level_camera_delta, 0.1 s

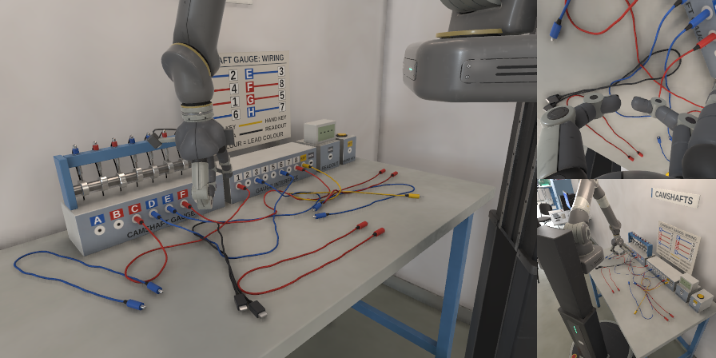R -136 285 702, 1 100 6, 0 -6 100, 14, tips 0 -20 158, 30 125 157, 0 17 160, -30 125 157. Base. Camera 1255, -1 33 95, 100 4 0

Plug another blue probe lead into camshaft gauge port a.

R469498455497529501501t500501500i500500500m500500500r500500500 B500500500
